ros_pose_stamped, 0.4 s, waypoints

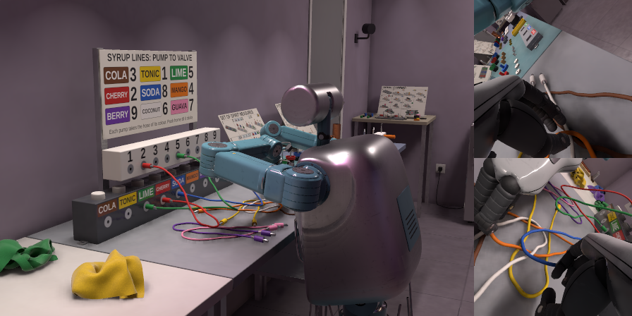R 482 -274 56, 8 1 -100, 10 100 2, 8, tips 17 31 106, 18 64 108, 6 43 74. L 366 -228 40, 9 -1 -100, 0 100 -1, 12, tips 15 -32 124, 24 -58 126, 7 -60 125. Base. Camera -338 1508 520, 44 -88 -18, -89 -45 0
right_pose: {position: {x: 0.4820, y: -0.2739, z: 0.0559}, orientation: {x: 0.048, y: 0.998, z: 0.007, w: 0.042}}
right_gripper: {position: 0.0077}
right_thumb: {thumb_x: 0.0174, thumb_y: 0.0307, thumb_z: 0.1065}
right_index: {index_x: 0.0180, index_y: 0.0635, index_z: 0.1078}
right_middle: {middle_x: 0.0061, middle_y: 0.0433, middle_z: 0.0745}
left_pose: {position: {x: 0.3658, y: -0.2279, z: 0.0399}, orientation: {x: -0.001, y: 0.999, z: -0.006, w: 0.043}}
left_gripper: {position: 0.0117}
left_thumb: {thumb_x: 0.0155, thumb_y: -0.0325, thumb_z: 0.1243}
left_index: {index_x: 0.0242, index_y: -0.0585, index_z: 0.1259}
left_middle: {middle_x: 0.0068, middle_y: -0.0599, middle_z: 0.1253}
base: {forward: 0.0000, left: 0.0000, turn_left: 0.000}

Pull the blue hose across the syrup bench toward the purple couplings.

right_pose: {position: {x: 0.4820, y: -0.2737, z: 0.0560}, orientation: {x: 0.048, y: 0.998, z: 0.007, w: 0.042}}
right_gripper: {position: 0.0078}
right_thumb: {thumb_x: 0.0174, thumb_y: 0.0300, thumb_z: 0.1067}
right_index: {index_x: 0.0180, index_y: 0.0636, index_z: 0.1078}
right_middle: {middle_x: 0.0061, middle_y: 0.0432, middle_z: 0.0745}
left_pose: {position: {x: 0.3671, y: -0.2291, z: 0.0296}, orientation: {x: -0.001, y: 0.999, z: -0.007, w: 0.043}}
left_gripper: {position: 0.0000}
left_thumb: {thumb_x: 0.0156, thumb_y: -0.0415, thumb_z: 0.1223}
left_index: {index_x: 0.0232, index_y: -0.0529, index_z: 0.1243}
left_middle: {middle_x: 0.0063, middle_y: -0.0534, middle_z: 0.1238}
base: {forward: 0.0002, left: 0.0000, turn_left: 0.000}
